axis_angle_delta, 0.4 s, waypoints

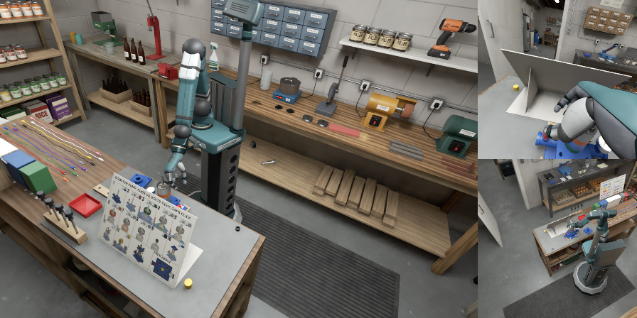R 413 297 212, -1 50 -87, 100 5 1, 19, tips 15 23 124, 15 70 125, 6 44 74. Base. Camera 857 1003 1008, -60 -52 -61, -70 70 9

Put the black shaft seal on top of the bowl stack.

position: -7.3 12.8 -8.1; rotation: -0.25 -0.06 0.97 22.9; gripper: 1.9; thumb: 0.0 0.0 0.0; index: 0.0 0.0 0.0; middle: 0.0 0.0 -0.1
